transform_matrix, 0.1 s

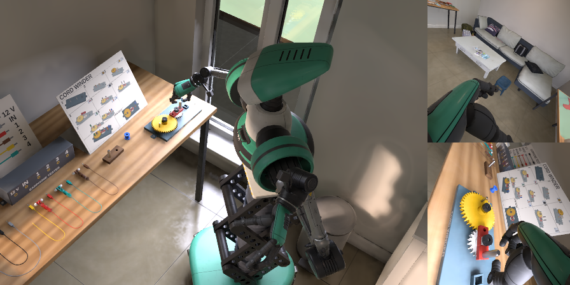R 228 -603 74, 13 -26 -96, 97 24 7, 16, tips 17 25 106, 17 69 107, 6 43 74, -10 39 65, -22 39 60. L 222 502 569, 85 -1 -53, 8 -98 15, 96, tips 15 12 123, 21 -106 124, 4 -106 125, -13 -107 122, -28 -104 102. Base. Camera 497 1119 1613, -18 -67 -72, -98 18 8
right matrix: -0.212 0.969 0.129 0.228 0.936 0.239 -0.259 -0.603 -0.281 0.065 -0.957 0.074; gripper: 0.016; thumb: 0.017 0.025 0.106; index: 0.017 0.069 0.107; middle: 0.006 0.043 0.074; ring: -0.010 0.039 0.065; little: -0.022 0.039 0.060
left matrix: 0.526 0.080 0.847 0.222 0.172 -0.985 -0.014 0.502 0.833 0.153 -0.532 0.569; gripper: 0.096; thumb: 0.015 0.012 0.123; index: 0.021 -0.106 0.124; middle: 0.004 -0.106 0.125; ring: -0.013 -0.107 0.122; little: -0.028 -0.104 0.102
base: 0.000 0.000 0.000

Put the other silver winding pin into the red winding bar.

right matrix: -0.219 0.966 0.137 0.235 0.934 0.248 -0.256 -0.599 -0.282 0.071 -0.957 0.099; thumb: 0.017 0.026 0.106; index: 0.018 0.069 0.107; middle: 0.006 0.043 0.073; ring: -0.010 0.040 0.066; little: -0.021 0.040 0.059
